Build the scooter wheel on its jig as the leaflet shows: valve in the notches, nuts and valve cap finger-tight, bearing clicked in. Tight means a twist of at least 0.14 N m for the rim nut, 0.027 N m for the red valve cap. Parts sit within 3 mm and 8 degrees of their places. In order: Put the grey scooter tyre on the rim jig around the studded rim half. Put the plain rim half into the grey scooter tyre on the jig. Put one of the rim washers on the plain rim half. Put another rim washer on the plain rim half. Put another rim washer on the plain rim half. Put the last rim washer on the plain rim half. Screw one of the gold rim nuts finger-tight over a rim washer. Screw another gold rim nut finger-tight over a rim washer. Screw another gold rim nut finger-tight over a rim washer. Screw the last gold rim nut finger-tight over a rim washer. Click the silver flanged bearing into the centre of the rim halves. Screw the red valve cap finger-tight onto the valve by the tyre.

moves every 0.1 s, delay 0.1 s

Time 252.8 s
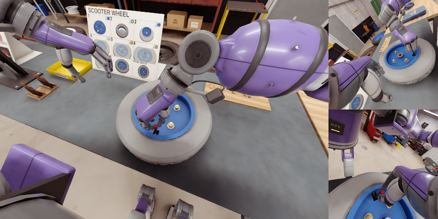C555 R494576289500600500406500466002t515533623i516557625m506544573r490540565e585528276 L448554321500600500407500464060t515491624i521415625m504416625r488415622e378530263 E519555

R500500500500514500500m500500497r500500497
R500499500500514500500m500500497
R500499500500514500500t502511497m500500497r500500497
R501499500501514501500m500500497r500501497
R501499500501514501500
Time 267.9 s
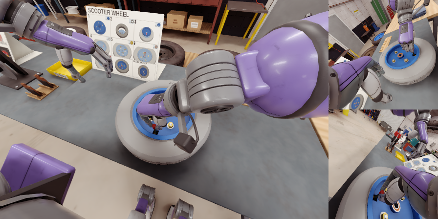C555 R493576289500600500413500550001t514534624i516557625m506544571r490540563e588512272 L448554321500600500407500464060t515491624i521415625m504416625r488415622e378530263 E519555

R500500500500513500500m500500497r500501497
R500500500500513500500t502509497i501492497m500500497
R500500500500513500500t503509497m500500497r500501497e493498504
R500500500500512500500t503510497i501491497m500500497r500501497
R500499500500507499500m500500497
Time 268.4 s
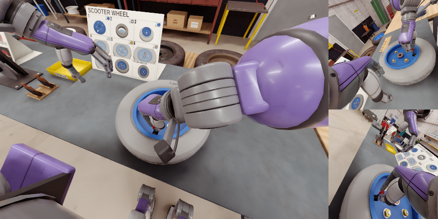C555 R493576289500600500428500570001t514534624i516556625m506544566r490541559e586512274 L448554321500600500407500464060t515491624i521415625m504416625r488415622e378530263 E519555

Rt503507498i501494498r500501498
Rt503506499i501495499m500501498r500501500
Rm500501500
R500500500t502504499i500496499
Rt501502499i500498499m500499501
Rt500500499i500500499m500499500r500500499
Rt500499500i500501500
Rt500498500i500502500
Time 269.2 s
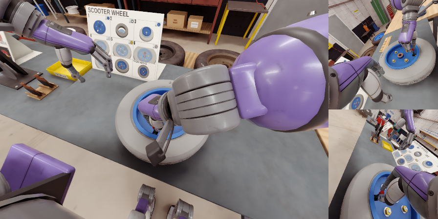C555 R493576289500600500433500574003t514533624i516557625m507544564r490543556e584512275 L448554321500600500407500464060t515491624i521415625m504416625r488415622e378530263 E519555

Rt500498500i499503500
Rt500494500i499507500m500500502r500499502
Rt501489500i499513500m500500504r500499505
Rt501489500i499513500r500499505
Ri500509500m500499507r500499505
Rm500500506r500499505
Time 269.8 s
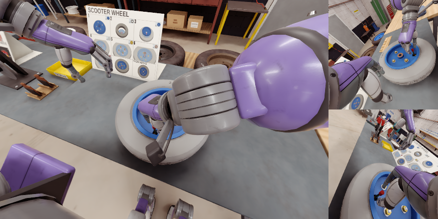C555 R494576289501600500433500574022t514521624i515572625m507544568r490542560e584512275 L448554321500600500407500464060t515491624i521415625m504416625r488415622e378530263 E519555

Rm500500505r500499505
R500498500t501500501
R501490500
R504481499m500500501
R514475499500501500500
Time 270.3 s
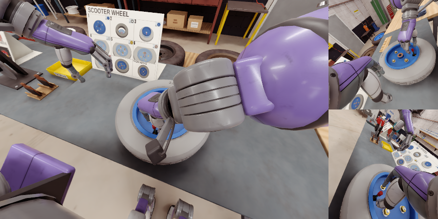C555 R494573289501600500433500574024t515519624i515574625m507544573r490540566e585511275 L448554320500600500407500464060t515491624i521415625m504416625r488415622e378530263 E519555

R526473499500502500500
R537473498500503500500e535485466
R544476497500504500500e540489458
R548482497500505500500e540496453
R551487497499506500500e539505450
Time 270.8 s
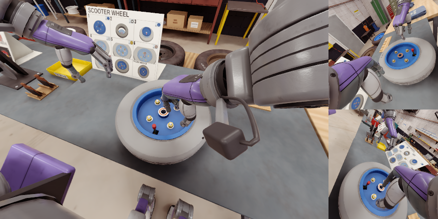C555 R512559288500600501437499577024t515520625i515574625m507544574r490540566e600503260 L448554321500600500407500464060t515491624i521415625m504416625r488415622e378530263 E519555

R551491497499506500500e533509449
R553493498499507500500e530512446
R552494498500507499500e523513448
R548494497500506499500
R532496498499504499500
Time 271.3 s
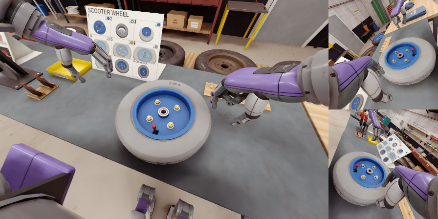C555 R540554287500600501446499584024t515520625i515574625m507544574r490540566e617508231 L448554321500600500407500464060t515491624i521415625m504416625r488415622e378530263 E519555

R516498500
hold
hold
hold
hold
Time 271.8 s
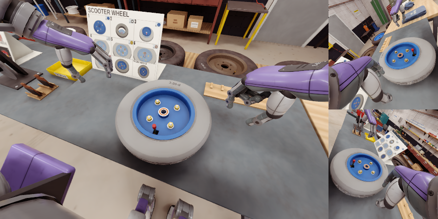C555 R546554286500600500449500586024t515520625i515574625m507544574r490540566e620511222 L448554321500600500407500464060t515491624i521415625m504416625r488415622e378530263 E519555

R500500500
hold
hold
hold
hold
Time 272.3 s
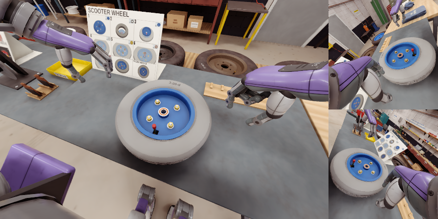C555 R546554286500600500449500586024t515520625i515574625m507544574r490540566e620511222 L448554321500600500407500464060t515491624i521415625m504416625r488415622e378530263 E519555

hold
hold
hold
hold
hold
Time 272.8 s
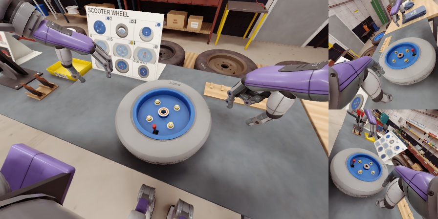C555 R546554286500600500449500586024t515520625i515574625m507544574r490540566e620511222 L448554321500600500407500464060t515491624i521415625m504416625r488415622e378530263 E519555

done
